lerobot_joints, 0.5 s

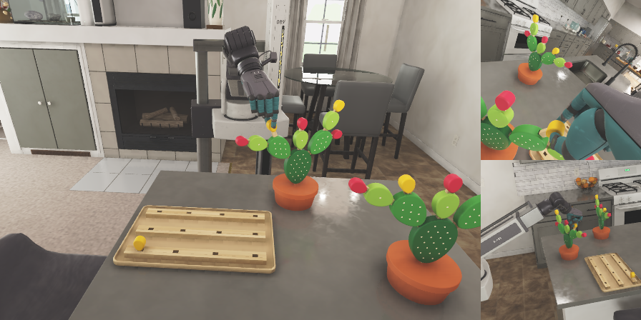R joints 9 114 85 21 -76 -16, 676 -7 257, 6 17 -98, 97 20 10, 0, tips 15 36 121, 15 64 122, 7 32 70, -8 28 65, -17 31 57. Torso joints 625. Base. Camera 1416 -187 507, -89 12 -43, 13 99 2
{"j1.pos": 8.8, "j2.pos": 114.1, "j3.pos": 85.1, "j4.pos": 21.2, "j5.pos": -76.0, "j6.pos": -15.9, "grip.pos": 0, "thumb_x.pos": 14.7, "thumb_y.pos": 36.1, "thumb_z.pos": 121.0, "index_x.pos": 15.5, "index_y.pos": 64.0, "index_z.pos": 122.4, "middle_x.pos": 6.9, "middle_y.pos": 32.0, "middle_z.pos": 70.2, "ring_x.pos": -7.9, "ring_y.pos": 28.4, "ring_z.pos": 64.6, "little_x.pos": -17.0, "little_y.pos": 31.1, "little_z.pos": 56.6, "t1.pos": 624.9, "forward.pos": 0.0, "left.pos": 0.0, "turn_left.pos": 0.0}

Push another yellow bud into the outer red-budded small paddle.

{"j1.pos": 11.0, "j2.pos": 112.9, "j3.pos": 89.1, "j4.pos": 24.9, "j5.pos": -76.4, "j6.pos": -16.7, "grip.pos": 0, "thumb_x.pos": 16.9, "thumb_y.pos": 47.3, "thumb_z.pos": 116.4, "index_x.pos": 17.2, "index_y.pos": 51.7, "index_z.pos": 119.6, "middle_x.pos": 6.8, "middle_y.pos": 31.9, "middle_z.pos": 69.9, "ring_x.pos": -8.0, "ring_y.pos": 28.5, "ring_z.pos": 63.1, "little_x.pos": -16.6, "little_y.pos": 31.2, "little_z.pos": 57.3, "t1.pos": 624.8, "forward.pos": 0.0, "left.pos": 0.1, "turn_left.pos": 0.0}
